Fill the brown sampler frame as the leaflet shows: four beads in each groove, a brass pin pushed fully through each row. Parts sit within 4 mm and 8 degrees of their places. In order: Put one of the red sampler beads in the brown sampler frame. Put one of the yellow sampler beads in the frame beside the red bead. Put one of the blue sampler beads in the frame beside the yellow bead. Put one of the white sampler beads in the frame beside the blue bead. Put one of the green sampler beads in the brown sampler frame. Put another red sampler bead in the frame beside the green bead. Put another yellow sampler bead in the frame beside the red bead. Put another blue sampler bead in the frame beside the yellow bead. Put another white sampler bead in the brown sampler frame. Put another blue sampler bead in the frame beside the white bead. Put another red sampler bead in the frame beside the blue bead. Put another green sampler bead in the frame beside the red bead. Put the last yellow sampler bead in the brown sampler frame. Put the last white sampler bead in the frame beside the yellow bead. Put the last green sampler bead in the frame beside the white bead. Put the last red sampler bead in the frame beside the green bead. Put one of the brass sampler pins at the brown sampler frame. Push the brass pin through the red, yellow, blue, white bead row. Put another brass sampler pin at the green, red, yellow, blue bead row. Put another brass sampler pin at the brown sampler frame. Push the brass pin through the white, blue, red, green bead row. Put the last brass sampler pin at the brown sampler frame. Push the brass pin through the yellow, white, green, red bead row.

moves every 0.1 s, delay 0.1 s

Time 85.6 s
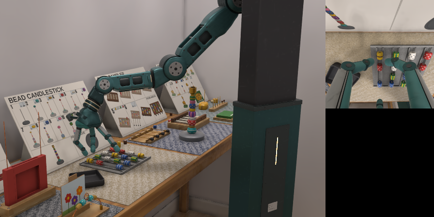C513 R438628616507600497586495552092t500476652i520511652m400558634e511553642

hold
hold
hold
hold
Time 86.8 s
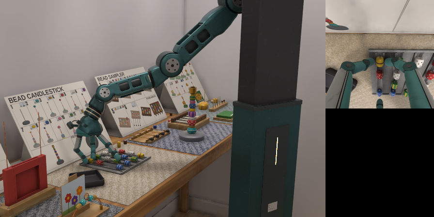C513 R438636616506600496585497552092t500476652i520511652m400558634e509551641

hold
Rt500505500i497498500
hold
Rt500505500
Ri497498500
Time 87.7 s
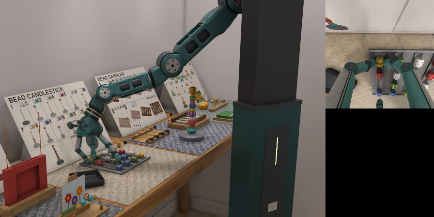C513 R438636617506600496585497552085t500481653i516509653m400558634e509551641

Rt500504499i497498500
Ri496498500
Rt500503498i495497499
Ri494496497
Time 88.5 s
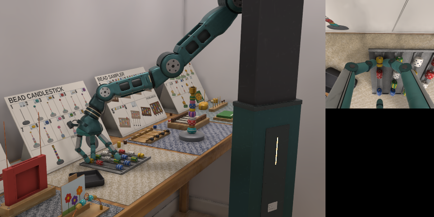C513 R438634617506600496585497552083t500483652i514508653m400558634e510552642

R511470516
R519479528
R524489537
R527496541
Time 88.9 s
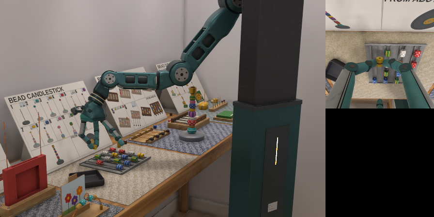C513 R442622623505600496585498552083t500483652i514508653m400558634e519561646

R527498542501501499500
R527499542
R527500542
R527501541
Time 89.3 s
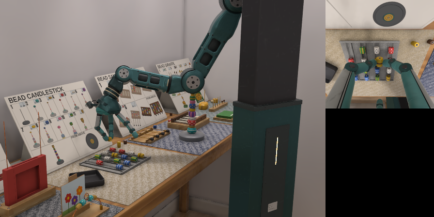C513 R456621643505600496586497551083t500483652i514508653m400558634e535570656

R527500541
R527500541
R526500541
R526500542
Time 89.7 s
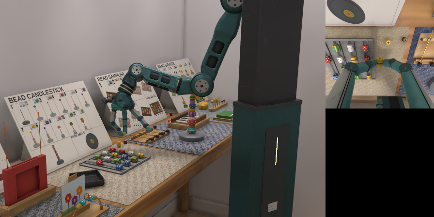C513 R466621659505600496586497552083t500483652i514508653m400558634e543573659

R526500541
R524500537
R521500532
R516500524
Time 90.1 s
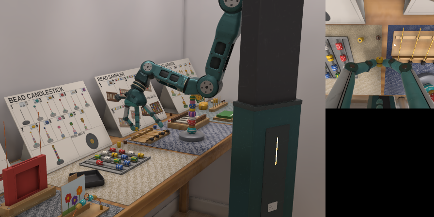C513 R479621678505600496586497552083t500483652i514508653m400558634e551575664

R510500516
R505500508
hold
hold
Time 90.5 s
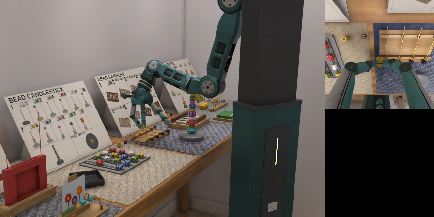C513 R483621684506600496586497552083t500483652i514508653m400558634e552575664

B499500500
B491500500
B479500500
B472500499
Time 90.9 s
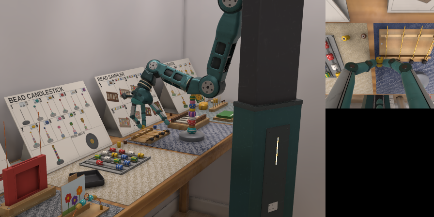C513 R483621682506600496586497552083t500483652i514508653m400558634e554575661

B476500499
hold
hold
R496503507
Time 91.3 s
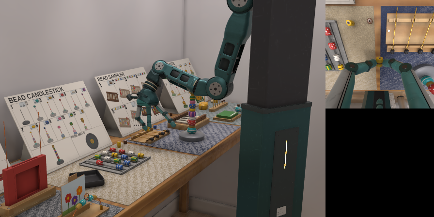C513 R489620673505600497586497551083t500483652i514508653m400558634e557575655

hold
hold
hold
hold
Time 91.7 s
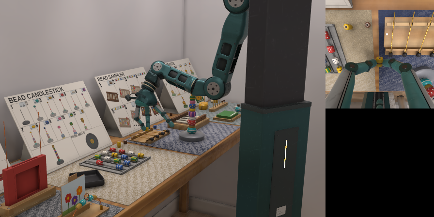C513 R488621676506600496586497551083t500483652i514508653m400558634e557575656

hold
hold
hold
R501499508
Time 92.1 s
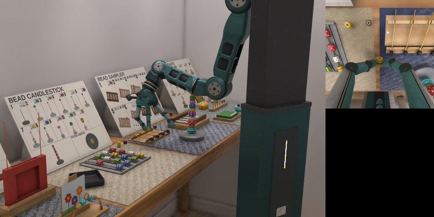C513 R488621676506600496586497552083t500483652i514508653m400558634e557575656

R502497517
R503496530
R503495541
R503495548
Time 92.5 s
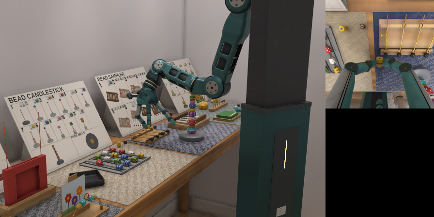C513 R489620683506600497586497552083t500483652i514508653m400558634e555574659

R504495551
R507496552
R510497551
R513498550
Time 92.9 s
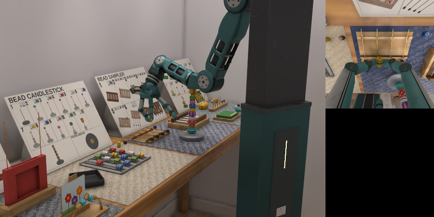C513 R492618707506600496586497551083t500483652i514508653m400558634e549568674

R518500549
R525503545
R532505540
R539506533
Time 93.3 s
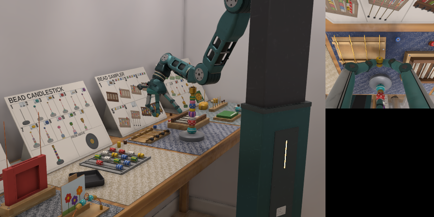C513 R499618725505600496586497552083t500483652i514508653m400558634e549565683

R544506527
R547506521
R547507518
R540507514
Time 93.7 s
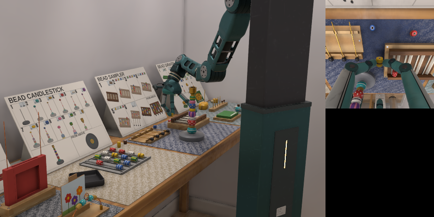C513 R518621738505600496586498551083t500483652i514508653m400558634e556564688

R531506511
R519504506
R509503503
R503502501
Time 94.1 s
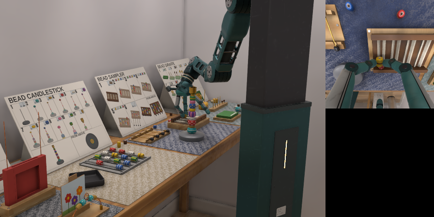C513 R532623742505600496586498552083t500483652i514508653m400558634e562564690

R500500501500500499500
hold
hold
hold
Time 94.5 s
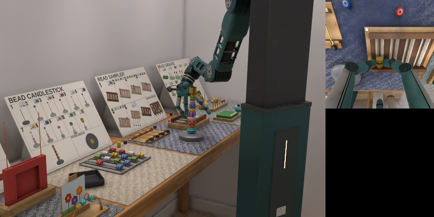C513 R532624743506600496586497552083t500483652i514508653m400558634e562564690

R501505500
R501509500
R501509500
R500508500
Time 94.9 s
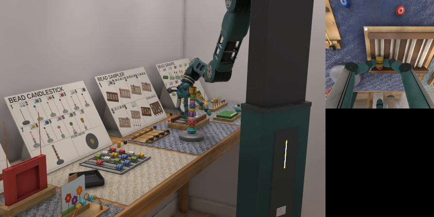C513 R533626743506600496586497551083t500483652i514508653m400558634e562564691

R501507499
R502505499
R502503499
R502501499
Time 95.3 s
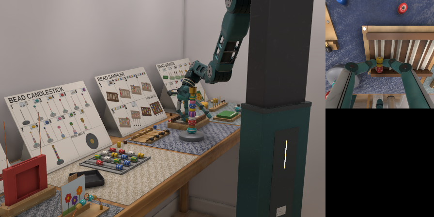C513 R533629742506600496586497552083t500483652i514508653m400558634e562564690

hold
hold
hold
Rt500496499i503502500
hold
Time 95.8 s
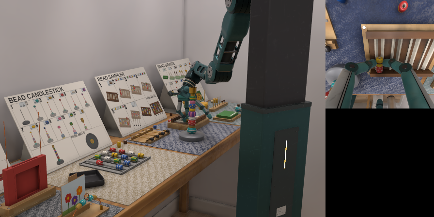C513 R533629742506600496586497552083t500483652i514508653m400558634e562564690

hold
Rt500495500i503502499
Rt500497501i503502500
Ri503502500
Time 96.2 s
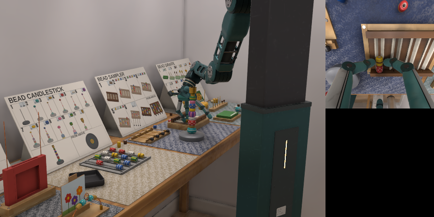C513 R534629742506600496586497552088t500478651i517510653m400558634e562564690

Rt500500501
hold
hold
R500489500
R497479499
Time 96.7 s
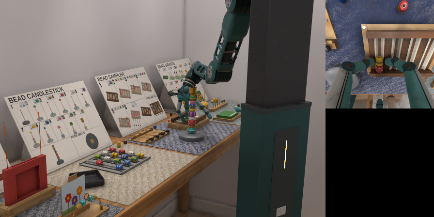C513 R533629742506600496586497552092t500476652i520512653m400558634e562564690

R483478495
R467483489
R456487485
R450491482
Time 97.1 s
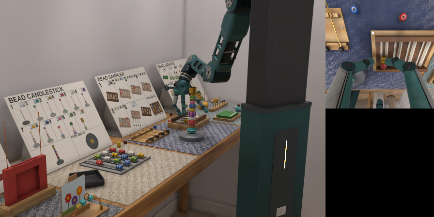C513 R526621740506600497586497552092t500476652i520512653m400558634e560564689

R449493479
R452494475
R458494468500500501500
R464495461
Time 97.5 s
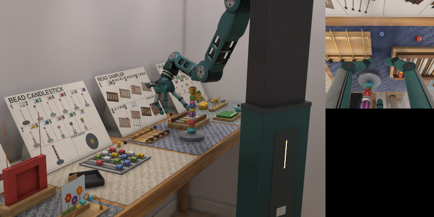C513 R502617729507600497586496552092t500476652i520512653m400558634e549564684

R471496455
R476497451
R480498449
R483499447
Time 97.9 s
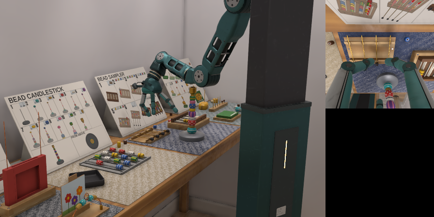C513 R491615712506600497586496552092t500476652i520512653m400558634e547567676

R485499447
R487500447
R488501447
R488501447
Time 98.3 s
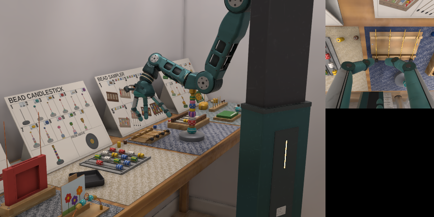C513 R484615689506600497586496552092t500476652i520512653m400558634e549571664

R489501446
R489502446
R490502447
R490502447
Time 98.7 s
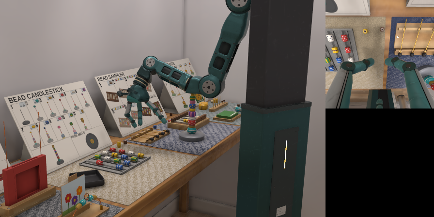C513 R478616663506600497586496552092t500476652i520512653m400558634e551573653

R490503446
R490504445
R490505446
R491507447
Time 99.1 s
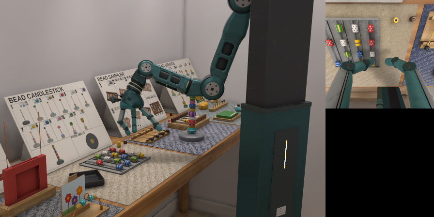C513 R474617642507600497586496552092t500476652i520512653m400558634e550573648

R491508447
R490509447
R491510447499500501500
R491511449
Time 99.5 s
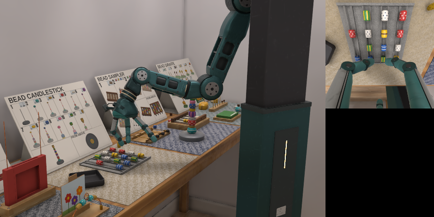C513 R470621619507600497586496552092t500476652i520512653m400558634e545572641

R493515460
R496517473
R498515487
R499509496
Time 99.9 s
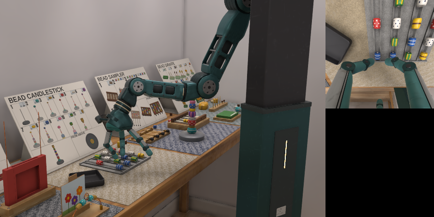C513 R467627601506600497586496551092t500476652i520512653m400558634e541569634

R500504500
hold
hold
hold
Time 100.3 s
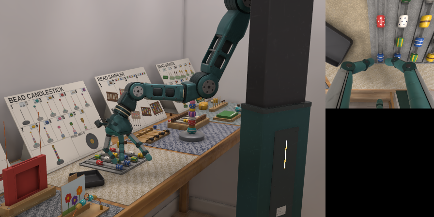C513 R467629600506600496586497551092t500476652i520512653m400558634e540569634

R500500501
hold
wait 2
R501506500
R501512501
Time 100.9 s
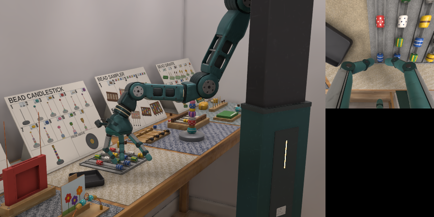C513 R467629600506600496586497551092t500476652i520512653m400558634e540569634

R501513501
R500510501500499500500
R500507500
R500505500
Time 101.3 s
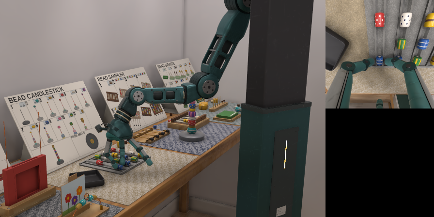C513 R467635601506600497585497552092t500476652i520512653m400558634e540569634

hold
hold
hold
Rt500505500i497498500
hold
